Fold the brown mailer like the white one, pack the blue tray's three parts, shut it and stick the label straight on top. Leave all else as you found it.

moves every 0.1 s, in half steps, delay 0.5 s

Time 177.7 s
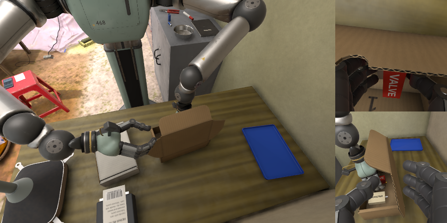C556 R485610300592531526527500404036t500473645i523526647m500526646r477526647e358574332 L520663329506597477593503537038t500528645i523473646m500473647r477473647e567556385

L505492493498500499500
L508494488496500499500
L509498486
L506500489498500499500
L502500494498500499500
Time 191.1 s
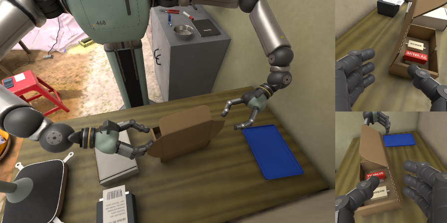C556 R484613300592535516517500401035t500473645i523526647m500526646r477525647e353575334 L564627325427548451444500583049t500534645i523468647m500467647r477468647e586560432

R502516501500502506500t500505500i500495500m500494500r500494500 L482498496t500494500i500505500m500506500r500505500
R499506502t500505500i500495500m500494500r500494500 L490496499t500494500i500505500m500506500r500505500
Rt500505500i500495500m500494500r500494500 Lt500494500i500505500m500506500r500505500
R497498501t500501500i500495500m500494499r500499499 Lt500494500i500505500m500507500r500505500
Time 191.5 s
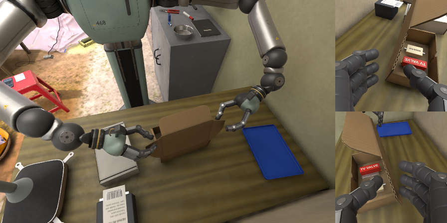C556 R486621299589544510511500401024t500479645i523520647m500520647r477518647e357576333 L556627323427548451444500583035t500528645i523474647m500475647r477474647e586560431

Rt500499500i500495500m500494500 Lt500494500i500505500m500507500r500505500
Ri500495500m500495500 Lt500494500i500505500m500507499r500505500
R497498501500502500500i500495500m500496500 Lt500494500i500505500m500507499r500506500
Rt500505498i500499499m500499499r500497499 Lt500494500i500505500m500506500r500506500
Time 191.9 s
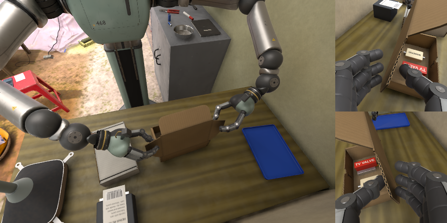C556 R487626298587548508509500400012t500484645i523514647m500513647r477511647e359577332 L552627321427548451444500583022t500521645i523480647m500482647r477480647e586561430

Rt500513494i500496497m500496497r500493497 Lt500499500i500505500r500501500
Rt500520491i500493496m500492496r500489496 Li500506500m500501500r500500499
Rt500519491i500493496m500491496r500488495 Lt500500499i500506500
Ri500495498m500491496r500488495 Lt500493497i500502499m500504498r500504498
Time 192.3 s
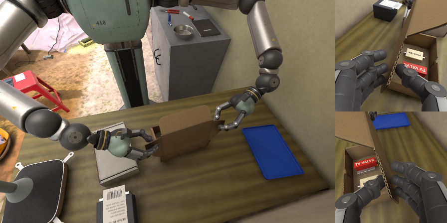C556 R487626298587549508509500400005t500484645i523508647m500507647r477511647e359577332 L552627321427548451444500583007t500514645i523485647m500489647r477485647e586561430

Rm500489495r500488495 Lt500486494i500504497m500509496r500508497
Rt500516492 Lt500479490i500507496m500512495r500512496
Ri500496498e506516502 Lt500479489i500507496m500514494r500512496
R497500501i500495498e507538509
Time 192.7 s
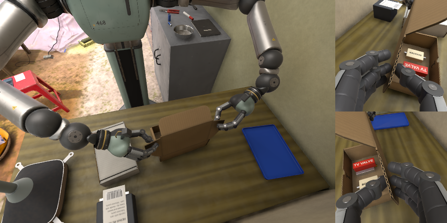C556 R487626298587549507508500400000t500489643i523503644m500505646r477510646e359577332 L552627321427548451444500583002t500513646i523491647m500493648r477487647e586561430

Re511550512 Lt500481490m500515493
Re514552514
Re519550513
Re520550516
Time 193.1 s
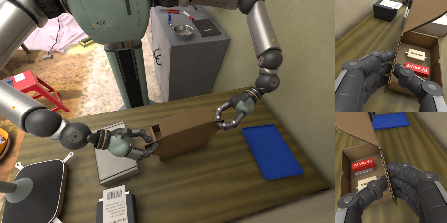C556 R488626298587549507508500400000t500489643i523502644m500505646r477509646e359577332 L552627321427548451444500583000t500509645i523496645m500494647r477489646e586561430

Re524550515
Re526546516
Re532546518
Re536546517
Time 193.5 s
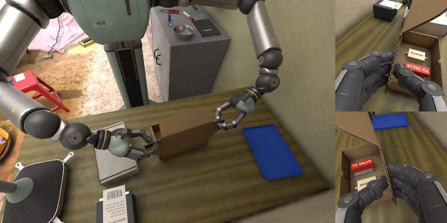C556 R488626298587548507508500400000t500489643i523502644m500505646r477508646e360586335 L552627321427548451444500583000t500509645i523496645m500494647r477490646e586561430

Ri500494497e538542518
Re543540517
Re545536518
Re547534517
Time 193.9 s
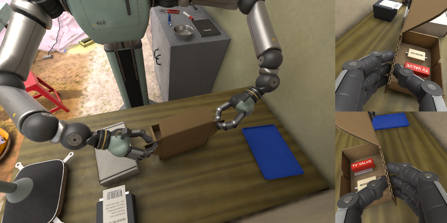C556 R487626298587548507508500400000t500489643i523502644m500505646r477508646e364597339 L552627321427548451444500583000t500509645i523496645m500494647r477490646e586561430

R499498502e551532518
R499500504e548530519 L499498504500498500500
R497500508500514500500e512532527 L493500508501484498500
R497500516499530502500e470536538 L486500514501466498500
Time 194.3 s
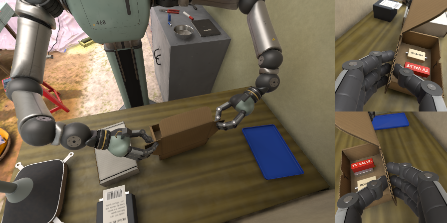C556 R487626298587548507508500400000t500489643i523502644m500505646r477508646e372606343 L552627321427548451444500583000t500509645i523496645m500494647r477490646e586561430

R499500527498546499500e460550558 L477500524500452500500
R503500533499554497500 L471502524499444502500
R509500535499558496500t500515493i500494497 L466502520499440504500t500482490i500505498r500512495
R518500534498560495500 L463502515497440503500
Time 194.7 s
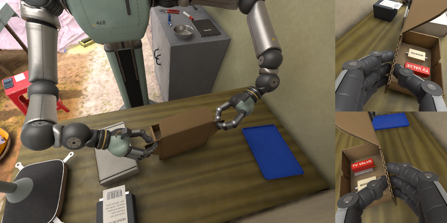C556 R487626298587548507508500400000t500489643i523502644m500505646r477508646e382614348 L552627321428548451444500583000t500509645i523496645m500494647r477490646e586561431

R521500531499552496500 L463500508497448503500
R523498525499540496500 L465500503497460503500
R523498519499532496500i500490495m500488494r500492496 L468500499497468501500t500483491i500509497r500509496
R521498520499530497500 L466500499497472501500
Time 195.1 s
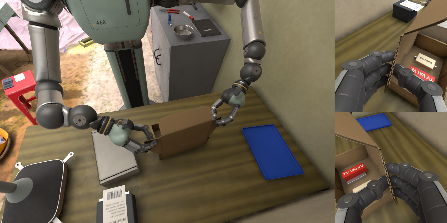C556 R487626302584548476473499404000t500490643i523502644m500505646r477509646e375628364 L549627325451548427417501556000t500508644i523496644m500494647r477490647e587561450

R519498519497528497500i500487494r500494498 L468500501497474501500i500511495r500507497
R519500519497526497500e493478453 L468502501497476501500
R519500519496524499500e506466428 L468502499498478499500
R518502521496524499500i500485493r500496498e525460424 L468502501496478499500e501520449
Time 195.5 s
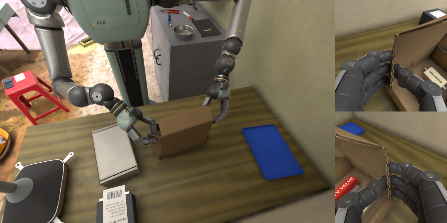C556 R488627306573546449443499418000t500490643i523505644m500505646r477506645e378635377 L546628327478546414403500525000t500508644i523494645m500493647r477492646e586561453

R514508526495522496500 L466508507494480500500i500514494m500516492r500504498
R508514531491518495500 L466512513489484500500
R503522535487512495500t500517491i500490497m500490496r500494497 L467520522485490499500
R500528536483506494500e514506507 L470526525484496497500t500481489i500511497m500514494r500506497
